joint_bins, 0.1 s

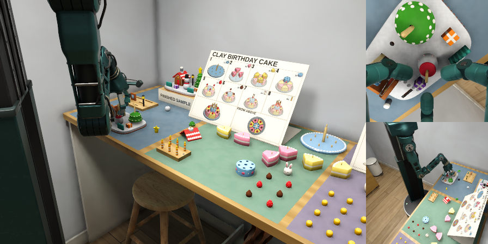R joints -81 3 124 -22 -91 -149, 172 340 63, -1 6 -100, -73 -69 -3, 41, tips 0 -29 137, 25 14 136, -25 14 136. Torso joints 644. Base. Camera 100 -760 498, 27 87 -41, 96 -29 0

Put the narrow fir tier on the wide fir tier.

124 136 123 114 117 145 75 128 128 128 128 128 128 128 128 128 128 128 128 128
